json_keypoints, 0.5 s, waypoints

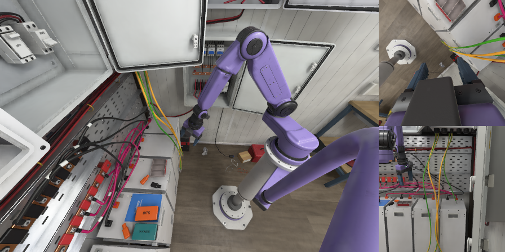R 369 217 230, 21 11 -97, 94 24 23, 75. Camera 41 488 775, 53 -44 -72, -64 -77 0
{"arm": {"points": [344.0, 203.9, 347.0, 323.9, 205.1, 219.5, 413.6, 228.0, 241.0]}}

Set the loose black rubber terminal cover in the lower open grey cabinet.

{"arm": {"points": [344.4, 287.0, 298.7, 325.6, 313.2, 175.4, 409.8, 304.0, 190.6]}}
